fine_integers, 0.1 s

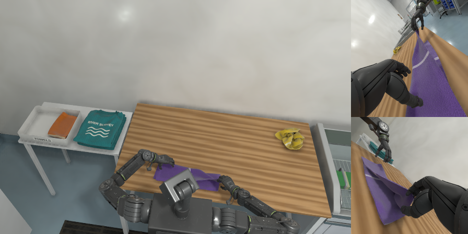R 438 -238 105, 42 32 -85, 69 50 52, 25, tips 12 20 104, 18 59 105, 3 58 105, -11 58 102, -23 60 91. L 532 102 84, 11 -22 -97, -25 94 -24, 66, tips 13 0 105, 18 -78 105, 4 -78 106, -10 -79 102, -23 -80 90. Base. Camera -525 -18 1651, 69 5 -72, 11 -99 3
43763,-23772,10470,12726,25093,7172,2530,1250,2039,10413,1764,5884,10527,316,5774,10514,-1060,5847,10169,-2312,5976,9138,53205,10170,8408,-4028,30148,-3632,6560,1271,-5,10461,1785,-7818,10550,356,-7831,10553,-1039,-7934,10215,-2339,-8005,8981,0,0,0

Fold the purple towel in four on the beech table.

43696,-24538,11595,12178,25673,6941,2470,1244,2003,10405,1764,5784,10527,336,5674,10495,-1058,5852,10166,-2319,5902,9170,53996,6902,8273,-2201,30769,-2366,6527,1278,-14,10464,1781,-7836,10548,362,-7818,10550,-1035,-7952,10213,-2332,-8028,8990,-4,-21,-2
